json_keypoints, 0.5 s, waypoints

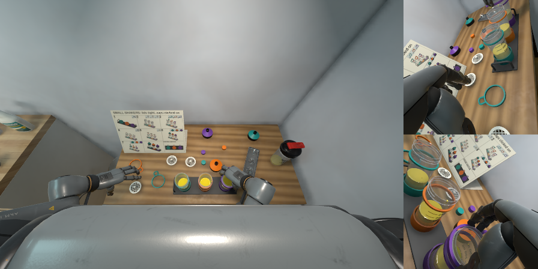R 280 -137 958, 3 -2 -100, 81 59 1, 72, tips 17 5 123, 28 93 125, 6 95 124, -14 43 56. L 256 362 985, 0 1 -100, -64 77 1, 96, tips 17 20 118, 30 -112 121, 6 -115 120, -19 -114 117. Base. Head 0 58. Camera 119 0 1650, 53 0 -85, 0 -100 0
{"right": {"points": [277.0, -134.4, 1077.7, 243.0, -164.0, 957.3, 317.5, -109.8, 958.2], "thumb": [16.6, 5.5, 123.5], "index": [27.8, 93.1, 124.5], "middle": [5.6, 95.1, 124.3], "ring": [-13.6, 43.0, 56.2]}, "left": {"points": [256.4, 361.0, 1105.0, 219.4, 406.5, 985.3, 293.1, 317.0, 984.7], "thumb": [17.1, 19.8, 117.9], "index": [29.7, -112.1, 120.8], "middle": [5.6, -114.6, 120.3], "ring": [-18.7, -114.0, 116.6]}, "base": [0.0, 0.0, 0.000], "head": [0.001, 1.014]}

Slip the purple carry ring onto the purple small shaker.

{"right": {"points": [276.4, -134.5, 1065.8, 248.4, -159.6, 945.5, 310.8, -114.3, 946.2], "thumb": [17.3, 18.5, 123.4], "index": [27.8, 87.4, 124.9], "middle": [5.6, 89.2, 124.3], "ring": [-13.5, 43.1, 56.3]}, "left": {"points": [256.6, 360.6, 1105.1, 219.7, 406.2, 985.4, 293.4, 316.6, 984.8], "thumb": [16.9, 20.5, 117.5], "index": [30.6, -116.1, 118.3], "middle": [5.6, -114.0, 120.4], "ring": [-18.7, -113.9, 117.3]}}
